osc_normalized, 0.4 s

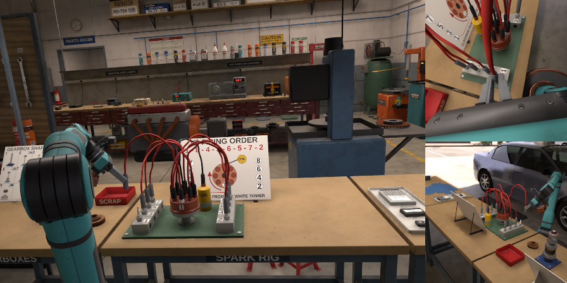R 389 108 219, 41 -46 -79, -75 -66 0, 11. Base. Camera -539 -661 598, 90 38 -22, 37 -92 -7

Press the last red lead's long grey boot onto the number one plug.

[0.056, -0.137, -0.290, -0.062, -0.052, 0.188, 1.00, 0.000, 0.000, 0.000]
